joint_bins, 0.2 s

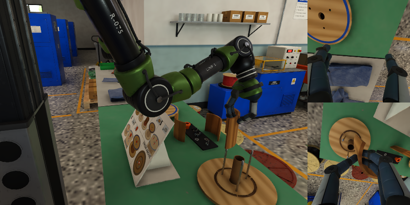R joints -15 20 92 -32 -101 -110, 583 -125 1093, -4 12 -99, -44 89 13, 2, tips 0 -9 144, 12 10 146, -12 10 146. L joints 56 34 60 -36 -115 -65, 341 703 1042, 0 0 -100, -100 0 0, 126, tips 0 75 145, 12 -74 147, -12 -74 147. Torso joints 831. Base. Camera 121 -625 1385, 27 89 -36, 96 -29 1

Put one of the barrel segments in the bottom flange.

151 142 105 130 130 143 1 128 128 128 128 128 128 128 128 128 128 128 128 128 128 128 255 128 128 128 128 128 128 128 128 128 128 128 128 128
